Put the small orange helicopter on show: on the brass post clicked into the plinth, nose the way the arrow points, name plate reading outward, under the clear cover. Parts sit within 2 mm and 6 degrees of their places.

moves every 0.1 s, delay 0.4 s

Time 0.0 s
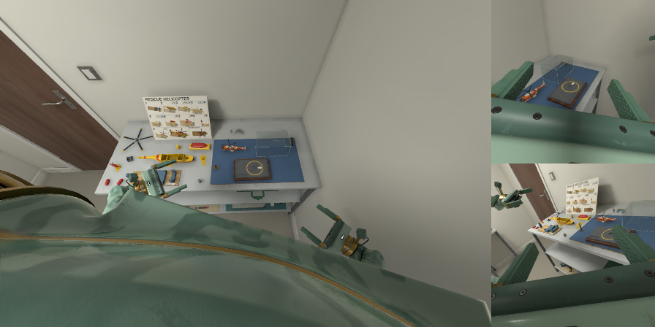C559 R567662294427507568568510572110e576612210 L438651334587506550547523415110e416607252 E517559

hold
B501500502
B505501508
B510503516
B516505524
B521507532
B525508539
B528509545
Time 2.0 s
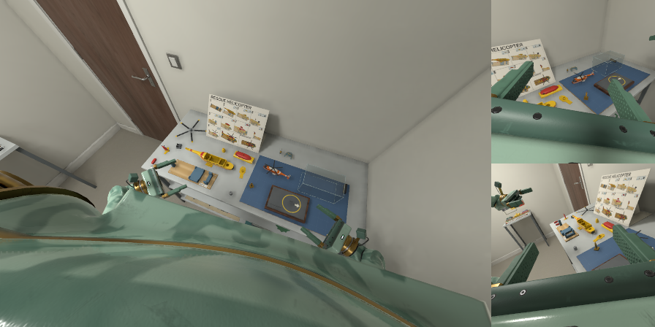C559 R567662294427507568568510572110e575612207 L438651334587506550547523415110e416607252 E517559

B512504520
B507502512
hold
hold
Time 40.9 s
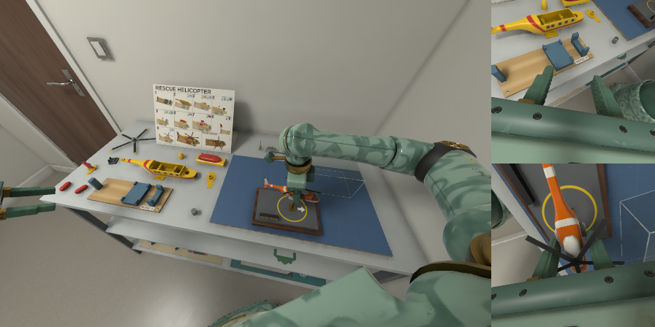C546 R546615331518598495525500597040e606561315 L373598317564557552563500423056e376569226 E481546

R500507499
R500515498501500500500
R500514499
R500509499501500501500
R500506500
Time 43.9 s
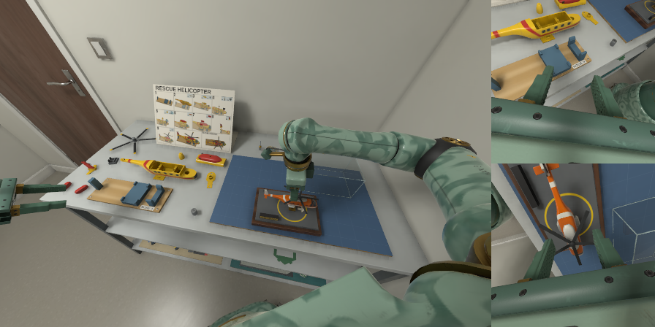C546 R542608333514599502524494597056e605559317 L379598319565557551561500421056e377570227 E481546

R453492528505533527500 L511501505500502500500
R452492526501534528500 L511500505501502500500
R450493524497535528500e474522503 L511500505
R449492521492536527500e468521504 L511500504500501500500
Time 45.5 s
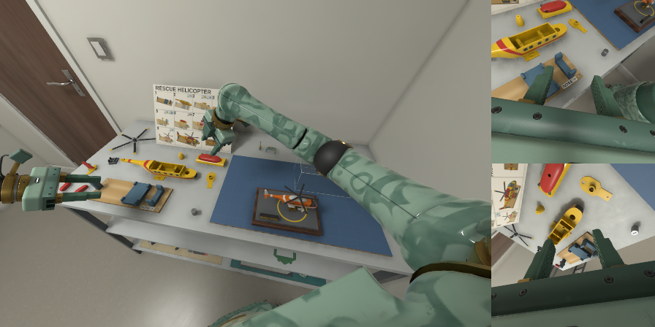C546 R469593369453587516546540420056e555568327 L397600328570557544553501415056e381574234 E481546

hold
hold
hold
hold
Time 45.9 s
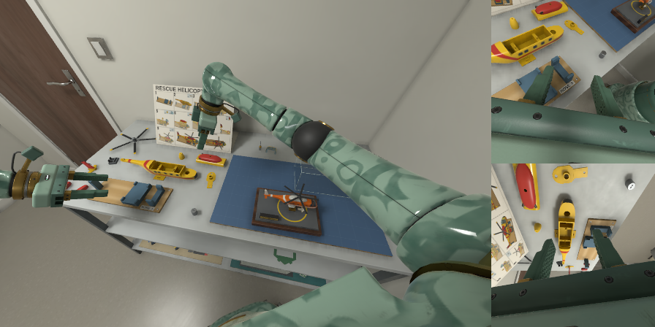C546 R464589369461592500513506401056e541556328 L401600329571557541551500414056e382574237 E481546

hold
L500499498
hold
hold
hold
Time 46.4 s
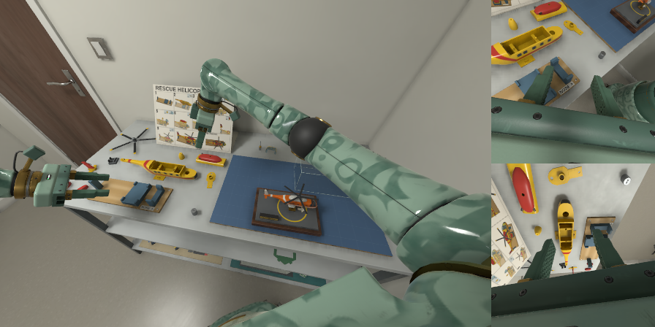C546 R464588369462593497507500400056e540555328 L402600330571557541550500413056e382574237 E481546

B500500498
B501501492
B502502483
B504504473
B505505463
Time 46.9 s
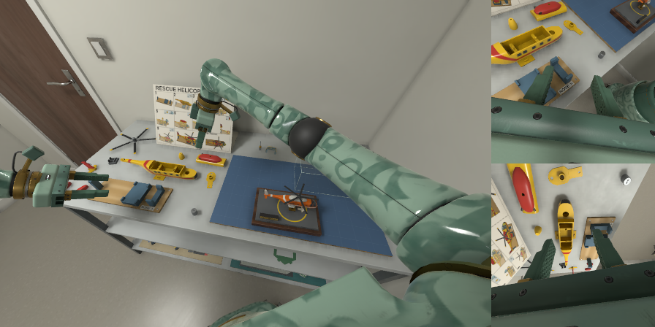C546 R464588369462593497507500400056e540555328 L402600329571557541550500414056e381574237 E481546

B507506454
B508506446
B509507439
B510508433
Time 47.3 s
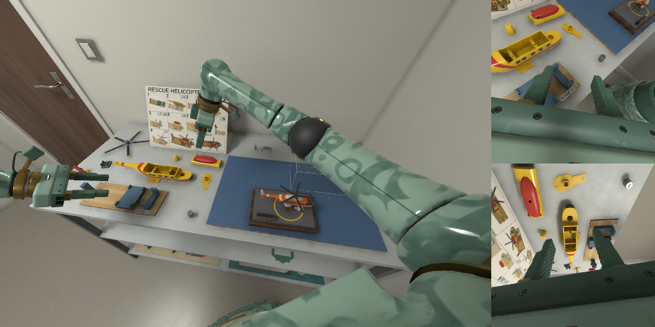C546 R464588369462593497507500400056e540555328 L402600329571557541550500414056e381574237 E481546

B510509428
B511510423
B512510419
B513510417
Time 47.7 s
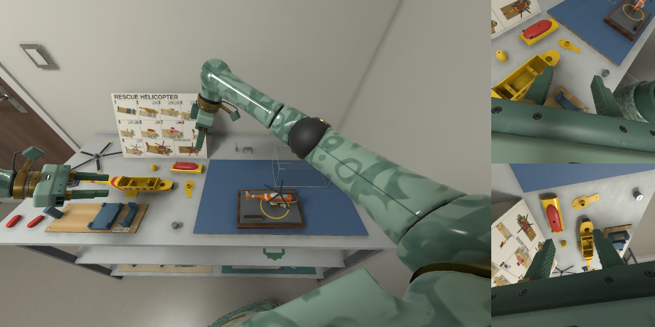C546 R464588369462593497507500400056e540555328 L402600329571557541550500413056e381574237 E481546

B513510416
B512510416
B512510418
B512510421
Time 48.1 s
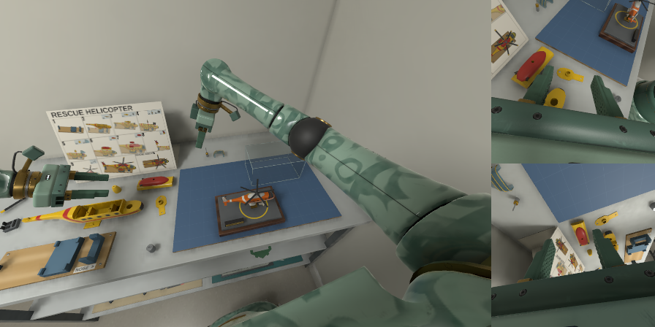C546 R464588369462593497507500400056e540555328 L402600329571557541550500413056e382574237 E481546

B511509424
B510509428
B510508434
B509507440
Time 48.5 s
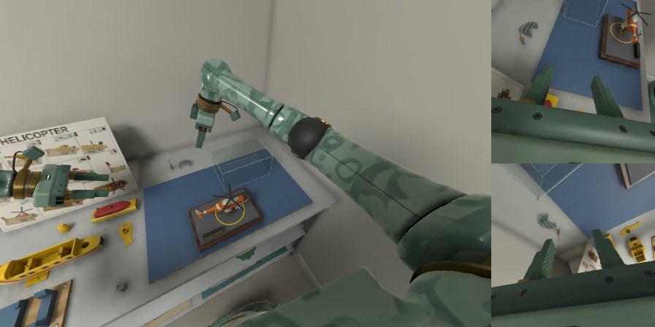C546 R464588369462593497507500400056e540555328 L402600329571557541550500413056e381574237 E481546

B508507448
B506506456
B505504465
B504503474
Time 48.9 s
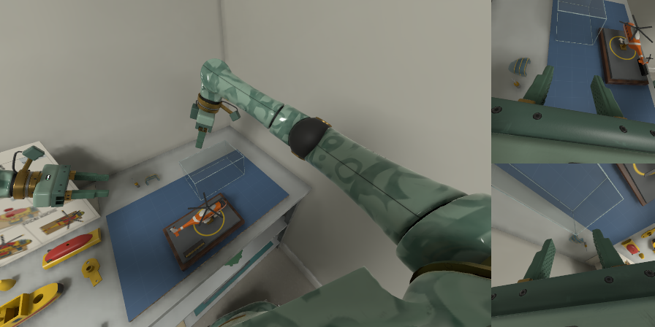C546 R464588369462593497507500400056e540555328 L402600329571557541550500413056e381574237 E481546

B502502484
B501501493
hold
hold
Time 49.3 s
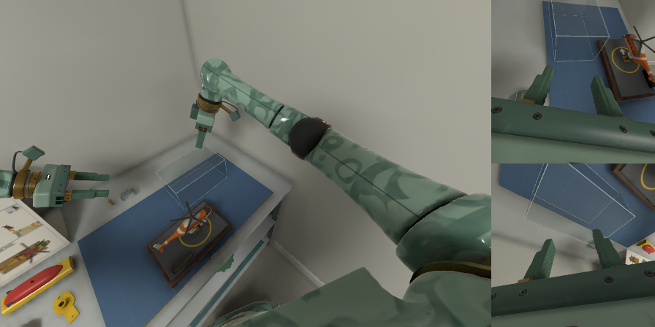C546 R464588369462593497507500400056e540555328 L402600329571557541550500413056e382574237 E481546

hold
R514517500 L508512509
R528535500 L516524518
R535546501 L522531523
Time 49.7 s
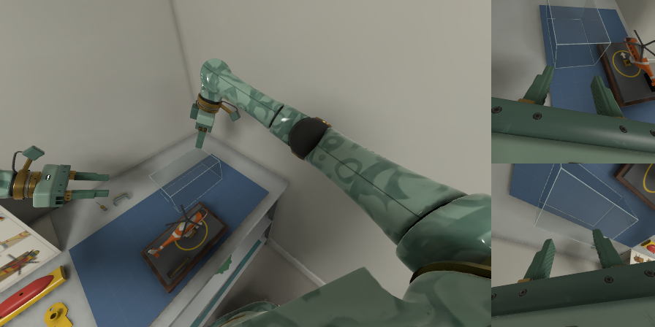C546 R464588369462593497507500400056e540555328 L402600329571557541550500413056e381574237 E481546

R532545501 L521530523500499501500
R525547499 L521530521
R519546498 L520527519
R511530499 L514518512
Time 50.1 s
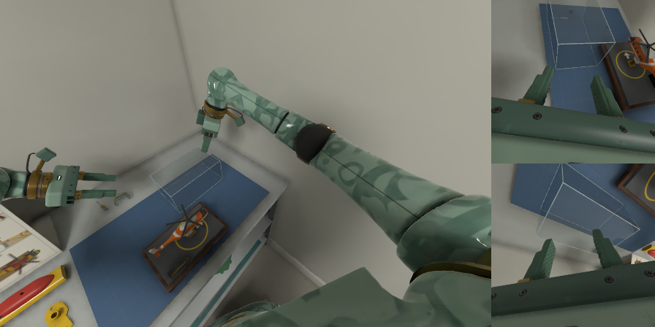C546 R469595370463593497507500400056e546561328 L405605333571557541550500413056e384577240 E481546

R505511500
hold
hold
hold
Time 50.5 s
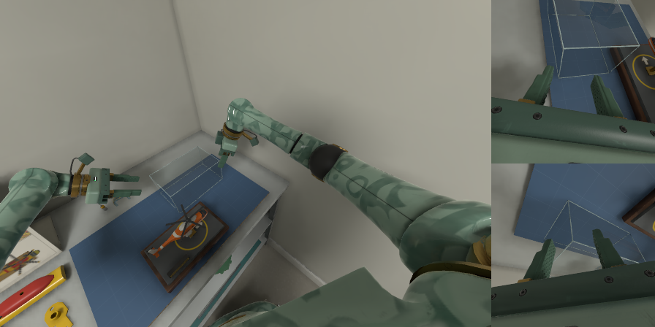C546 R480615370462593497507500400056e556572325 L413617342571557541550500414056e392582249 E481546

hold
R500499500 L500499501
L500499501
R500499500
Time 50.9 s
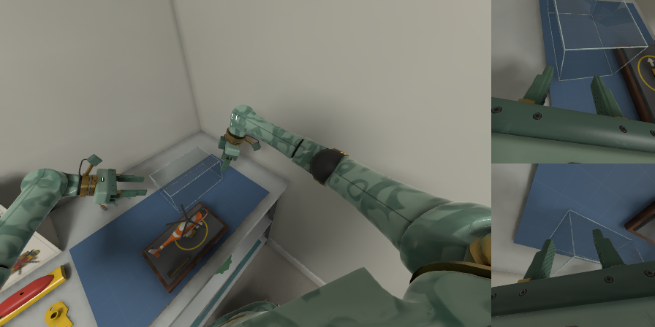C546 R481618370462593497507500400056e557574324 L415619343570558541551500414056e393582250 E481546

hold
hold
R495502500 L506503503
R490505500500499500500 L512506506500500499500
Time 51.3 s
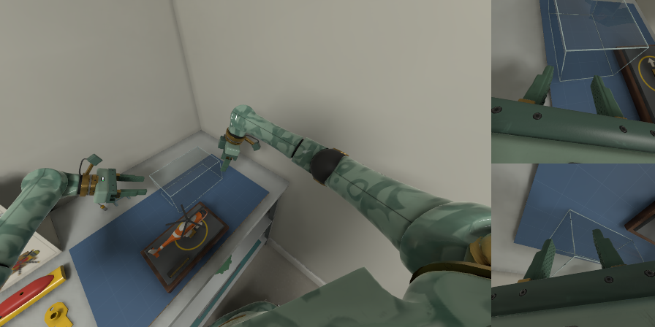C546 R481618370462593497507500400056e556574324 L415619343570558541551500414056e393582250 E481546

R488506501 L514507508
R488505500 L513506507
R490503499 L512505504
R491502499 L512504501
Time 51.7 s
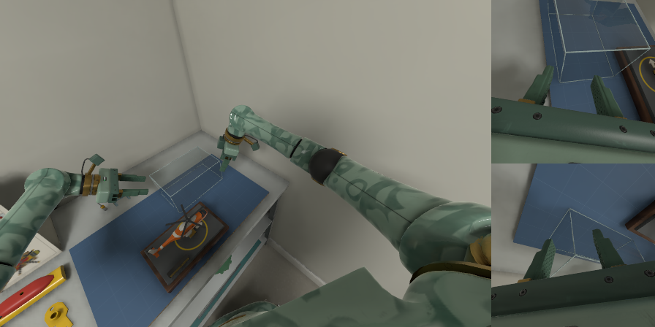C546 R479618370462593497508500400056e555574324 L416620344571558541551500414056e393582251 E481546

R492501499 L510502501
R493500499 L507500501
R493499498 L507499501
R492499497 L508499502
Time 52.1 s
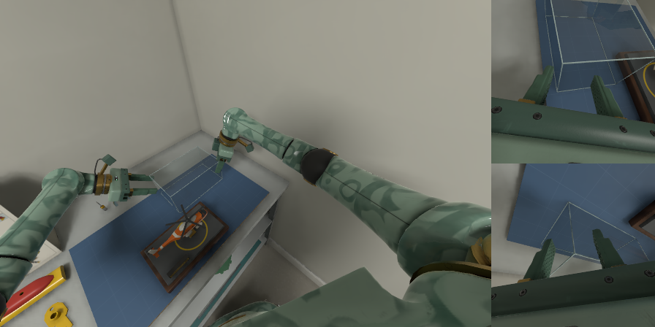C546 R475621370463593497508500400056e550573324 L422622347571557541551499414056e397584253 E481546

hold
L507499502501500499500
R493499495
hold
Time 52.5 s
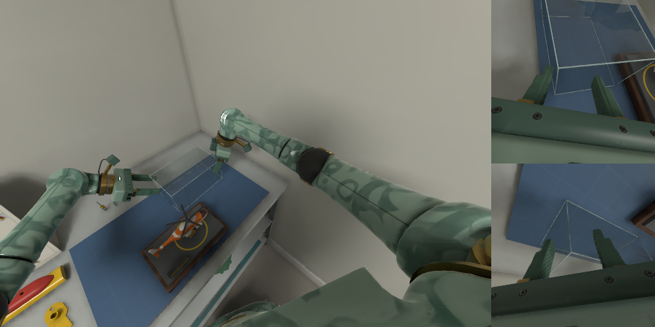C546 R473621371464593497508500400057e547573323 L423623347570558541551500414057e397585253 E481546

R493497495 L507497502
R492488494 L507488501
R491476492 L507476500
R490462490 L507463498
R489455488499499502500 L505455496
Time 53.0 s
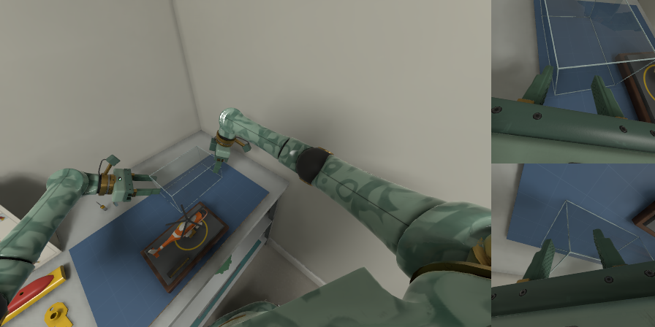C546 R473621371464593498508500400057e547572323 L423623347570558542551500414057e397585252 E481546

R487453483 L503453492
R485455478 L501455486
R484457472 L500457481
R484461467 L500460476
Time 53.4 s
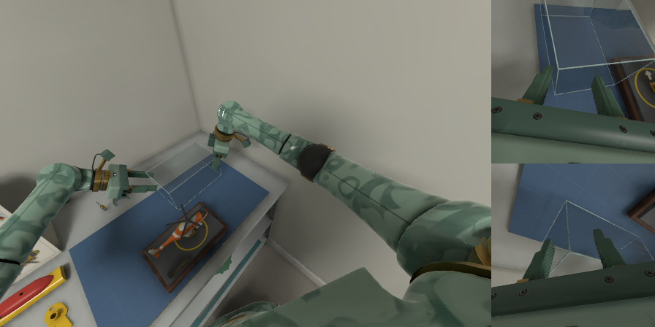C546 R473613370465594498507501400058e548570325 L423615346570558541551500414058e394582251 E481546

R485465462 L501465470
R486470458 L502470466501500498500
R489475454 L505476462e486492465
R492480450 L508480459e488492462
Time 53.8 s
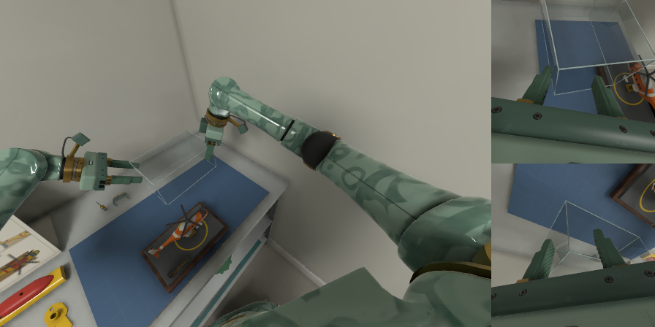C546 R470595363465594499507501400058e549563328 L420597339570558542551500414058e386576245 E481546

R496486448 L512487458
R500492448 L516492457
R505498448 L521498457
R510503450497497502500 L526503459
